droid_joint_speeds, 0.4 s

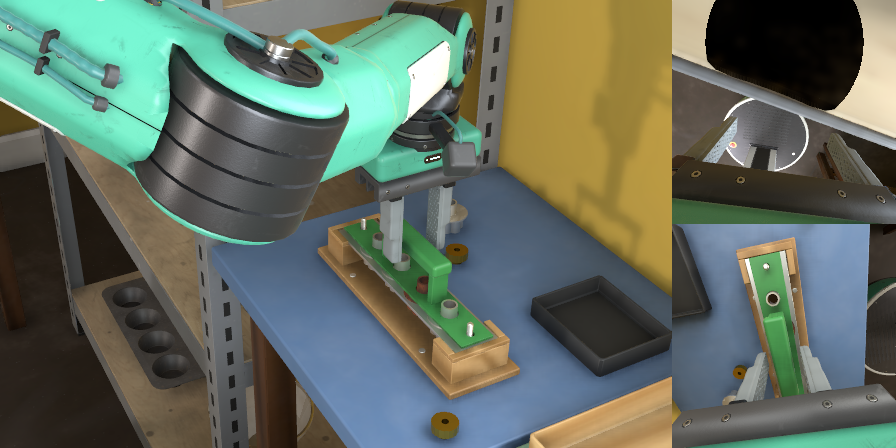R joints 52 59 -71 93 -110 77 -46, 565 -403 86, 0 0 -100, -98 19 0, 38. L joints 40 7 -64 108 44 -115 78, 421 -51 157, 0 0 -100, 0 -100 0, 110. Torso joints 720. Base. Camera -30 -1025 666, 52 65 -55, 78 -62 0

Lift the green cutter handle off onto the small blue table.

[-0.01, -0.01, -0.01, -0.02, 0.00, -0.01, -0.01, 0.90, 0.00, 0.00, 0.00, 0.00, 0.00, 0.00, 0.00, 0.00, 0.000, 0.000, 0.000, 0.000]
